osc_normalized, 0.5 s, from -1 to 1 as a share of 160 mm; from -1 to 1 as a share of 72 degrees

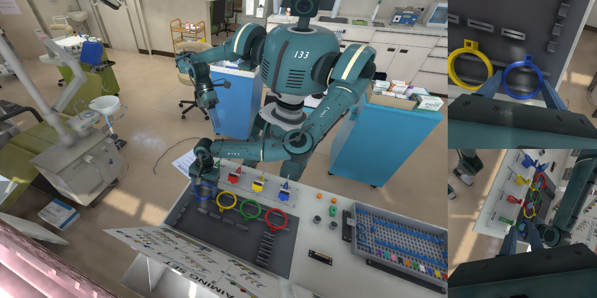R 370 -102 1058, 20 58 -79, 38 70 60, 24. L 518 -29 846, 14 5 -99, 34 -94 0, 79. Base. Camera 813 362 1533, -53 -50 -69, -69 73 0

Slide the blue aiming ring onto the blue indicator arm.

[0.016, 0.096, 0.006, 0.000, 0.000, 0.000, 0.57, -0.077, 0.109, 0.545, -0.200, 0.121, 0.070, -0.25, 0.000, 0.000, 0.000]
